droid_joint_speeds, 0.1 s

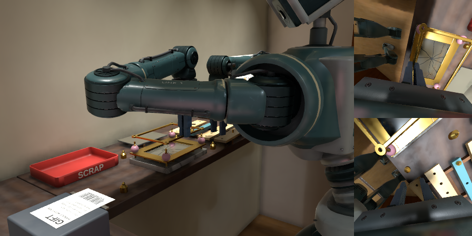R joints 94 30 -86 122 -84 93 -157, 338 -68 907, 0 0 -100, 93 -36 1, 36. L joints 94 38 -79 124 100 -99 -1, 339 110 940, 0 0 -100, 100 2 0, 5. Torso joints 300. Base. Camera -194 821 1191, 60 -76 -23, -79 -62 -2

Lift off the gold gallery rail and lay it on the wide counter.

[0.00, 0.00, 0.00, 0.00, 0.00, 0.00, 0.00, 0.68, 0.00, 0.18, 0.04, 0.05, 0.03, -0.03, -0.12, 1.00, 0.000, 0.000, 0.000, 0.00]
